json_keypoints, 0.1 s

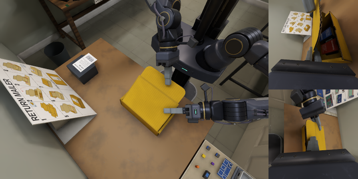R 424 74 187, 44 50 -75, 86 0 50, 0. L 498 139 121, 53 -76 -38, -54 4 -84, 6. Base. Camera 713 165 643, -33 -33 -88, -68 74 -2
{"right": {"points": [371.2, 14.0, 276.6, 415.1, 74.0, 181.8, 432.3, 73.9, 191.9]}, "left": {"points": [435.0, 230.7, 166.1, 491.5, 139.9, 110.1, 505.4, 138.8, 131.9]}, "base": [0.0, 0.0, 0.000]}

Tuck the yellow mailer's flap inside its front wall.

{"right": {"points": [362.4, 12.9, 248.1, 405.9, 73.0, 153.2, 423.4, 72.9, 163.3]}, "left": {"points": [435.6, 231.0, 165.4, 493.4, 140.1, 111.5, 504.4, 139.2, 128.5]}, "base": [0.0, 0.1, 0.001]}
